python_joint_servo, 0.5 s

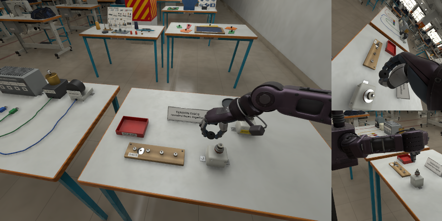R joints 112 54 -117 111 114 -43 -25, 458 -117 160, 0 0 -100, 33 94 0, 20, tips 13 22 105, 20 56 105, 5 54 105, -8 36 49, -19 34 44. Torso joints 638. Base. Camera 134 5 546, 74 7 -67, 9 -100 0
arm.servo_j([1.957, 0.944, -2.046, 1.943, 1.990, -0.745, -0.442])
arm.gripper.move(0.020)
arm.move_thumb(0.013, 0.022, 0.105)
arm.move_index(0.020, 0.056, 0.105)
arm.move_middle(0.005, 0.054, 0.105)
arm.move_ring(-0.008, 0.036, 0.049)
arm.move_little(-0.019, 0.034, 0.044)
torso.move(0.638)
base.move(0.000, 0.000, 0.000)

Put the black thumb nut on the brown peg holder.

arm.servo_j([2.019, 0.822, -2.147, 2.114, 1.364, -0.639, 0.572])
arm.gripper.move(0.005)
arm.move_thumb(0.013, 0.030, 0.103)
arm.move_index(0.019, 0.052, 0.104)
arm.move_middle(0.005, 0.051, 0.104)
arm.move_ring(-0.008, 0.036, 0.048)
arm.move_little(-0.018, 0.034, 0.044)
